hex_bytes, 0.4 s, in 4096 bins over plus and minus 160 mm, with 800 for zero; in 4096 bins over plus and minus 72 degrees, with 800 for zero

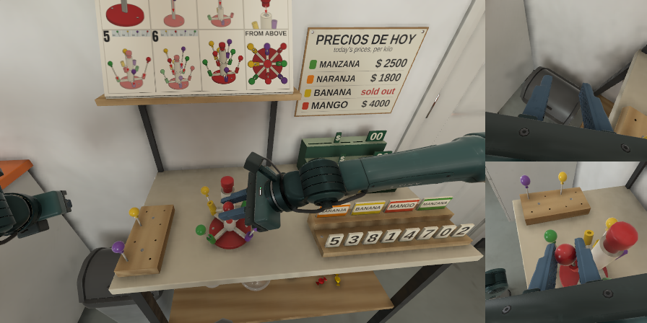R -35 335 299, -78 58 25, 8 -30 95, 24. L -440 360 323, -35 65 68, 89 0 46, 37. Base. Head -5 35. Camera 498, 0 58 82, 100 0 0

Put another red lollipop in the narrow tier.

7FC7FC807803804800AAA800800800800800800AA7800800800800800
